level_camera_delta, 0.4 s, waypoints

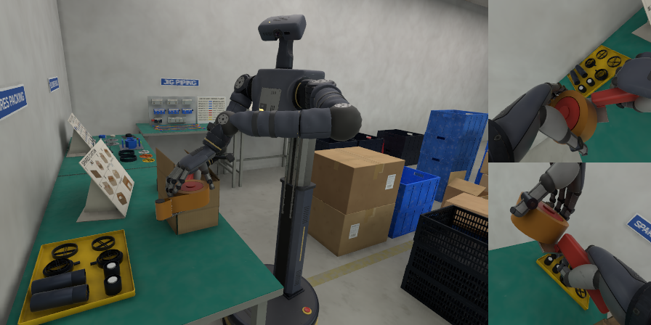R -191 400 862, -23 91 -33, -64 -40 -66, 0, tips 41 64 102, 20 39 75, 5 40 73, -10 38 59, -22 38 54. L -141 329 757, 1 100 -2, 92 0 40, 96, tips 15 16 122, 22 -112 120, 5 -111 124, -12 -111 120, -28 -102 104. Base. Camera 625, 1 30 95, 100 -5 0

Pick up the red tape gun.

R502497500498499500500t492513493i500504477m503502480r500500500l501500500 L500500500500499500500t500512492i499490493m499490492r500489492l500486490 B500500500
